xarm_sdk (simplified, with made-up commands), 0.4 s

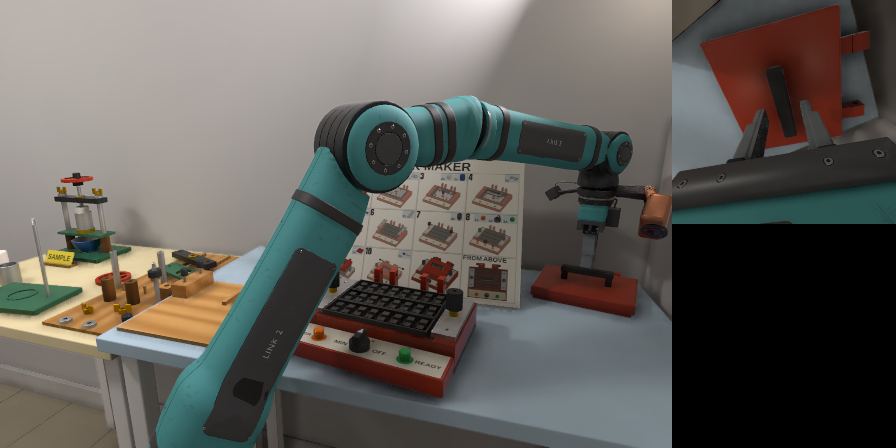R 563 -713 71, 0 0 -100, 88 -47 0, 39. Camera -349 -310 368, 96 14 -24, 14 -99 -2
arm.set_servo_cartesian([563.3, -713.5, 71.1, 179.9, 0.1, 62.1])
arm.set_gripper_position(304)

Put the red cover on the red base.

arm.set_servo_cartesian([562.0, -713.2, 60.4, 179.9, 0.1, 62.1])
